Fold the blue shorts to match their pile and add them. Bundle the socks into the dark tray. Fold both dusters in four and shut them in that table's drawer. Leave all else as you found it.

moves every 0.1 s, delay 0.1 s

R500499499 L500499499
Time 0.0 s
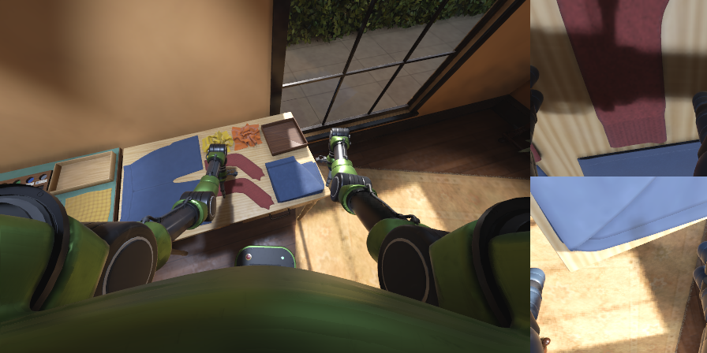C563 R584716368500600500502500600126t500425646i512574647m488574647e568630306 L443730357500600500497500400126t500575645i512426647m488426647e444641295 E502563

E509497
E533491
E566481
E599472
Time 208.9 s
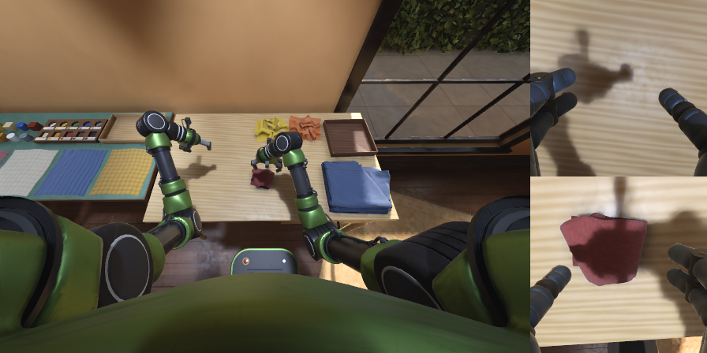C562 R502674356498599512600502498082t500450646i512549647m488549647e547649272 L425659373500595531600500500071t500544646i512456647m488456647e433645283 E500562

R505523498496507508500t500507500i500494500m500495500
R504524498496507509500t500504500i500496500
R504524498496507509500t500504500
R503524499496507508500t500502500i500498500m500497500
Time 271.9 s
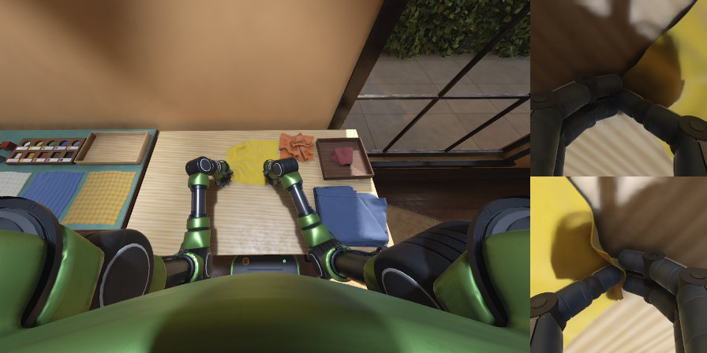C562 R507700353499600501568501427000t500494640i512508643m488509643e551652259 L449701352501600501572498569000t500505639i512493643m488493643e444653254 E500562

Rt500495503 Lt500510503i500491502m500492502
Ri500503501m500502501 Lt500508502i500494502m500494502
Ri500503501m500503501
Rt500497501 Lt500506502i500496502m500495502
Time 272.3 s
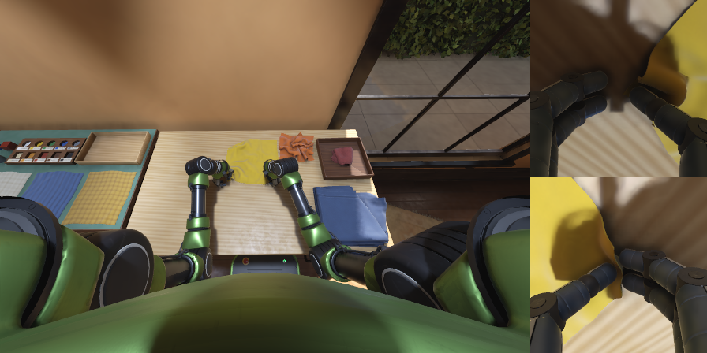C561 R507700353499600501568502427003t500490643i512509645m488510645e551652260 L449700353501600502572498569020t500519645i512482646m488482646e444653254 E500562

Ri500502501 Li500496501m500495501
Rt500499501i500501501m500501501
Rt500508497i500493498m500493498 L500501498t500503501
Rt500519491i500485494m500485494 L500498498
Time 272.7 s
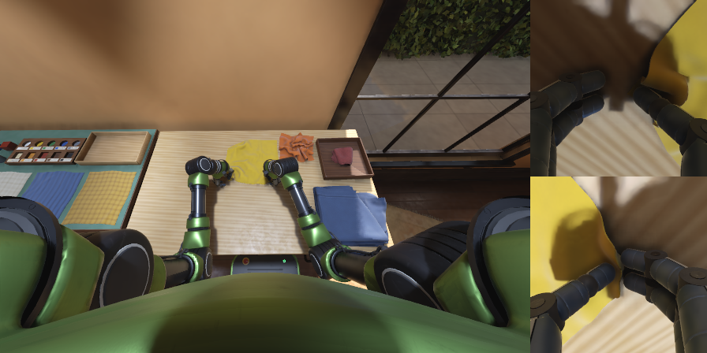C561 R507700353499600501568502427005t500489643i512510645m488511645e551652260 L449700353501600502572498569025t500521646i512480647m488480647e444653254 E500562

Rt500526484i500478489m500478489 L500493499t500502501
Rm500481490 L500488499t500503500m500499500
R500499499t500522486i500481490 L501485500t500500499i500501500m500501500
Rm500482491 L502485500t500501499i500499499m500499499
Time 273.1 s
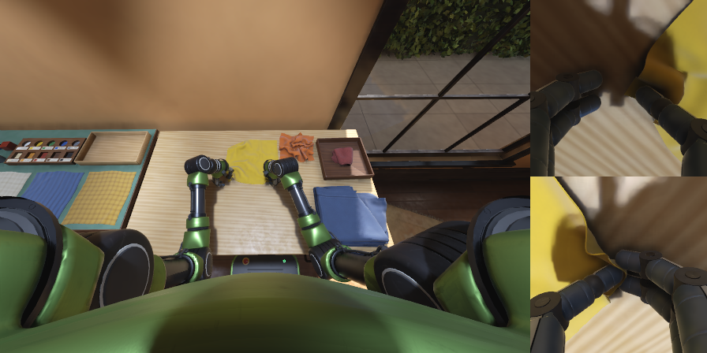C561 R507700353499600501568501427000t500495641i512506644m488506643e551652259 L449697352501600501572498569030t500524646i512478647m488477647e444653254 E500562

L505486502499500501500
L507486505t500502500i500497500m500498500
R501499499 L510489507t500503500i500496500m500496500
R501498499 L511492508
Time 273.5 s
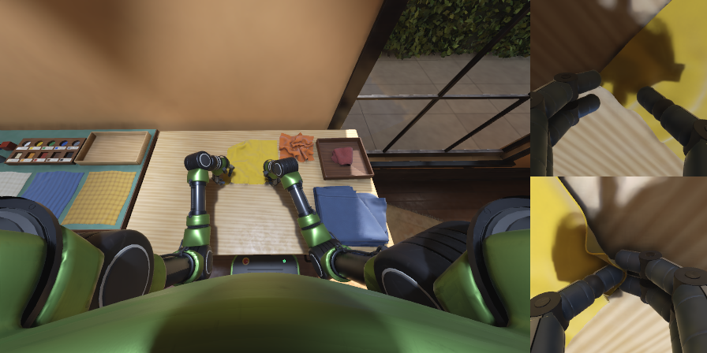C561 R507700353499600501568501427000t500495641i512506644m488506643e551652259 L451692354501600501572499569032t500525646i512476647m488476647e444653256 E500562

L512496508t500505500i500495500m500495500
L512498509t500503500i500497500m500497500
R500499499 L511500508t500504500i500496500m500496500
L509501506
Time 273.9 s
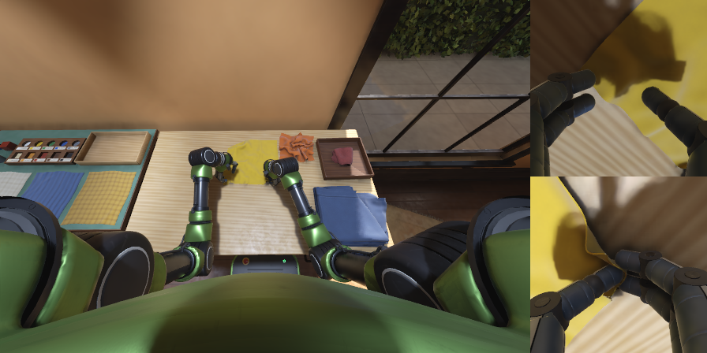C561 R507700353499600501568501427000t500495641i512506644m488506643e551652259 L455691357500600500572499569040t500529646i512472647m488472647e444652259 E500562

L505501503
hold
hold
L501499499
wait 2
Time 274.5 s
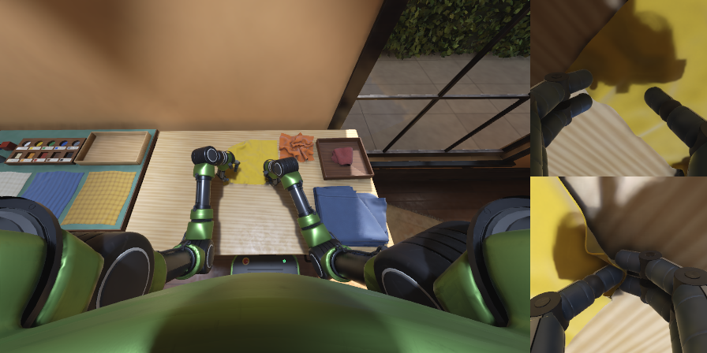C561 R507700353499600501568501427000t500495641i512506644m488506643e551652259 L456692358501600500572499569045t500531646i512470647m488470647e445652261 E500562

hold
L498500497t500501500i500499500m500499500
L496501495t500503500i500497500m500497500
L494502492
L493503490t500503500i500496500m500497500
L493505490t500503500m500497500
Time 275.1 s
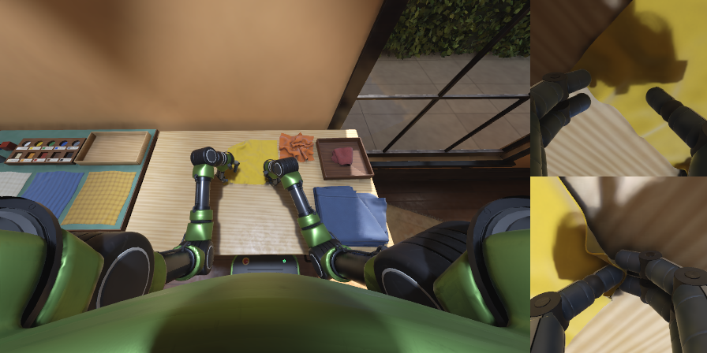C561 R507700353499600501568501427000t500495641i512506644m488506643e551652259 L455692357501600500572499569048t500533646i512468647m488468647e444652260 E500562

L493506492t500504500i500496500m500496500
L495507494t500504500i500496500m500496500
L496507495
L498509496
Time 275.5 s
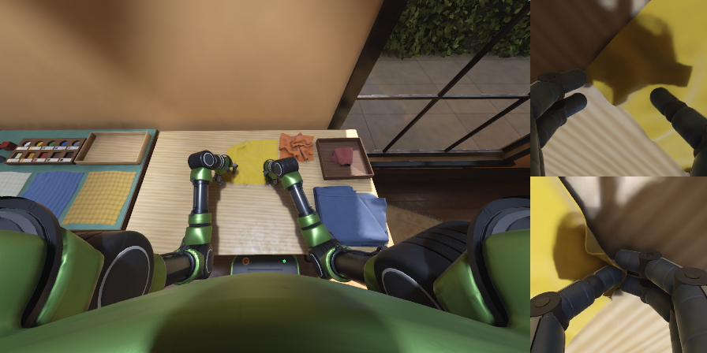C561 R507700353499600501568501427000t500495641i512506644m488506643e551652259 L453694355501600501572499569056t500537646i512464647m488464647e444652257 E500562

L499509498
L500510499
L500510500
L500509499
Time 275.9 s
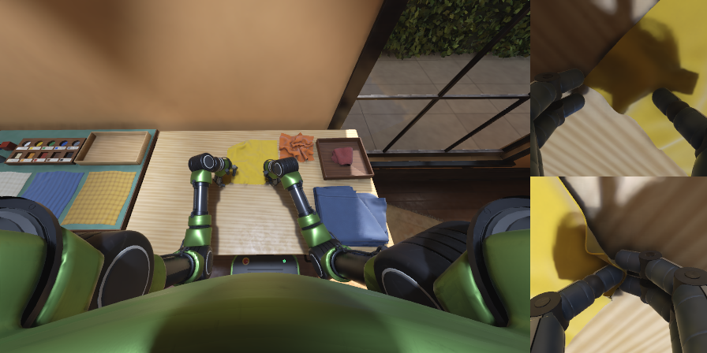C561 R507700353499600501568501427000t500495641i512506644m488506643e551652259 L452697354501600500572499569059t500538646i512463647m488463647e444653256 E500562

L500507499
L501504499
hold
L500502499500500500500
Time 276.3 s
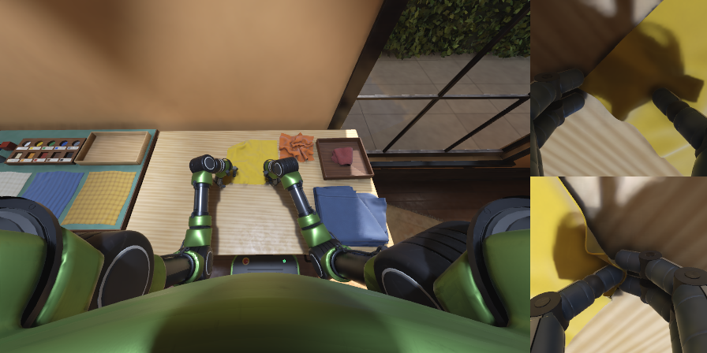C561 R507700353499600501568501427000t500495641i512506644m488506643e551652259 L452700354500600500572499569059t500538646i512462647m488463647e444653256 E500562

L500502499
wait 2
L501502500t500497500i500502500m500502500
Lt500491498i500507499m500507499
L502502501t500480496i500515498m500515498
Lt500477494i500520497m500519497
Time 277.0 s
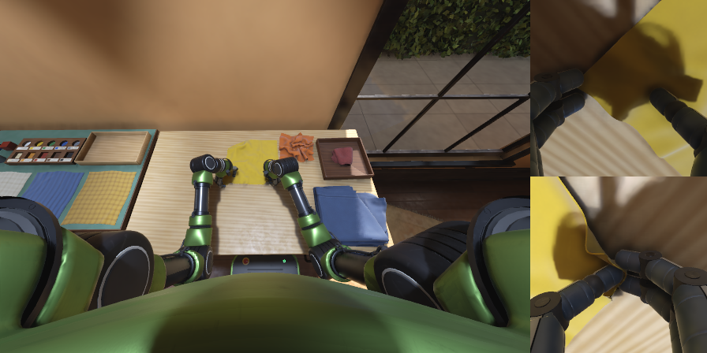C561 R507700353499600501568501427000t500495641i512506644m488506643e551652259 L452700354500600500572500569052t500534645i512464646m488465646e444653256 E500562

L502501501t500470488i500526493m500526493
L502501500t500480492i500520495m500520495
L502499501t500491498i500511498m500511498
L502499500t500502504i500502502m500502502
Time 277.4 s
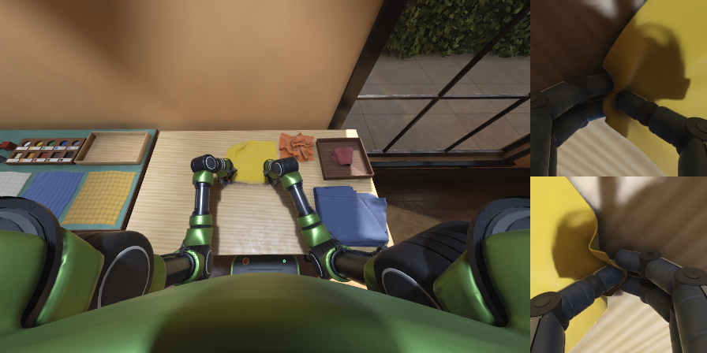C562 R507700353499600501568501427000t500495641i512506644m488506643e551652259 L453700354500600500572500569000t500505635i512489641m488490641e444653256 E500562

L502499501t500508506i500496503m500496503
Lt500514507i500490504m500491504
L502499501t500518506i500486504m500486504
Lt500513504i500489503m500490503
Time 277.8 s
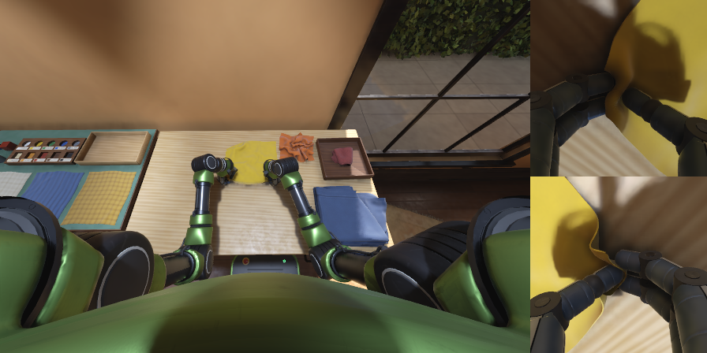C561 R507700353499600501568501427000t500495641i512506644m488506643e551652259 L454700355500600500572499569012t500514642i512486644m488485644e444652257 E500562

L502501500t500509503i500490503m500492502
L502502500t500502501i500497502m500499501
L502502500t500494499i500504500m500505499
L502502500t500485495i500511497m500512496
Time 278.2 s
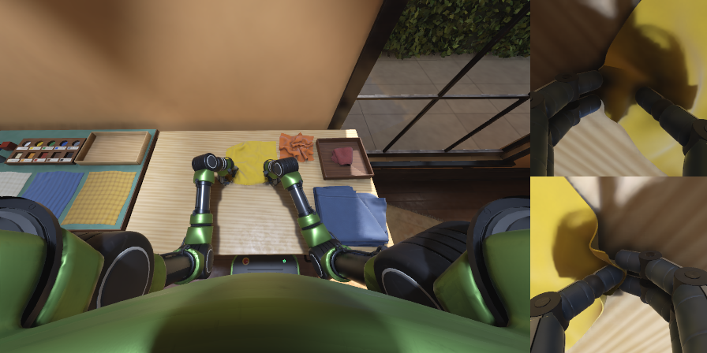C561 R507700353499600501568501427000t500495641i512506644m488506643e551652259 L454700356500600501572499569028t500523645i512478646m488477647e444652257 E500562

Lt500475489i500520493m500520492
L502502501t500475487i500521492m500521492
Lt500486494i500513496m500513496
Lt500498501i500504500m500504500
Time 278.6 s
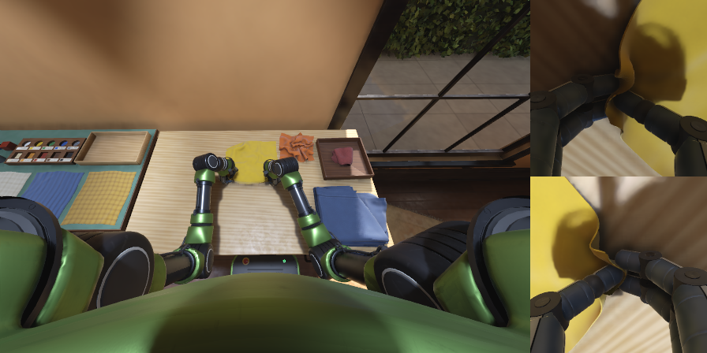C562 R507700353499600501568501427000t500495641i512506644m488506643e551652259 L455700356500600500572500569000t500504638i512492642m488492642e444652257 E500562

L500499499t500502503i500500501m500500501
Lt500504504i500499502m500499502
Lt500505504i500498502m500498502
Lt500505503i500498502
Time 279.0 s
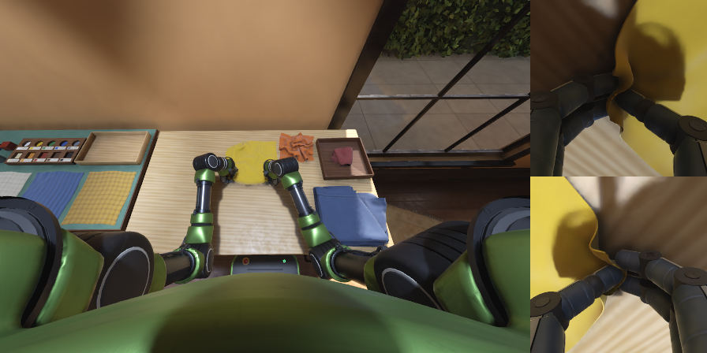C561 R507700353499600501568501427000t500495641i512506644m488506643e551652259 L455700356500600500572500569000t500507641i512491644m488491644e444652258 E500562

Lm500499501
Lt500503502i500498501m500499501
Lt500503502m500499501
Lt500503502m500498501
hold
Li500499501
Lt500501500i500501500m500501500
Lt500492496i500508497m500508497
R500498500 L500499499t500481490i500516493m500516493
